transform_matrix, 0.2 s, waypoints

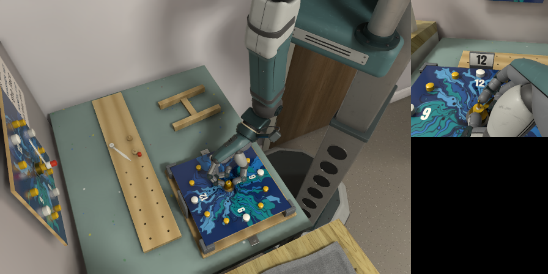R 87 481 49, -41 46 -79, 72 69 3, 9, tips 18 29 106, 18 64 108, 6 43 72. Base. Camera -119 861 840, 35 -48 -80, -81 -59 -1
matrix: -0.557 0.720 -0.414 0.087 0.554 0.694 0.460 0.481 0.618 0.027 -0.786 0.049; gripper: 0.009; thumb: 0.018 0.029 0.106; index: 0.018 0.064 0.108; middle: 0.006 0.043 0.072
base: 0.000 0.000 0.000

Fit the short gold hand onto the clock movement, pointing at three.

matrix: -0.625 0.680 -0.384 0.088 0.534 0.731 0.425 0.484 0.570 0.061 -0.820 0.071; gripper: 0.002; thumb: 0.018 0.034 0.106; index: 0.019 0.060 0.108; middle: 0.006 0.043 0.074
base: 0.000 0.000 0.001
